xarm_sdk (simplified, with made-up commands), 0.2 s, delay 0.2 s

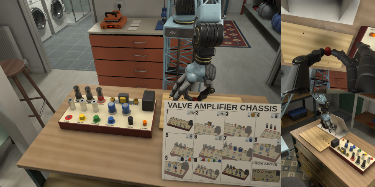R 669 144 168, 2 -4 -100, 31 -95 4, 17, tips 0 -22 175, 30 95 176, 0 19 177, -30 95 177. Base. Camera 1363 160 708, -74 -29 -61, -33 94 -5
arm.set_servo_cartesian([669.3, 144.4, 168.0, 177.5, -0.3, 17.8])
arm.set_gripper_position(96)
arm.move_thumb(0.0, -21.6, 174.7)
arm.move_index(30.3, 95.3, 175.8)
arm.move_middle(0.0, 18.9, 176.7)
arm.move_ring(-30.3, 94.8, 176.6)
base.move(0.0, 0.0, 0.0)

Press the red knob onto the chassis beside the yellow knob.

arm.set_servo_cartesian([701.9, 42.3, 167.6, 177.4, -0.4, 12.6])
arm.set_gripper_position(14)
arm.move_thumb(0.0, 8.8, 160.0)
arm.move_index(30.3, 95.6, 175.7)
arm.move_middle(0.0, -24.4, 151.6)
arm.move_ring(-30.3, 94.4, 176.7)
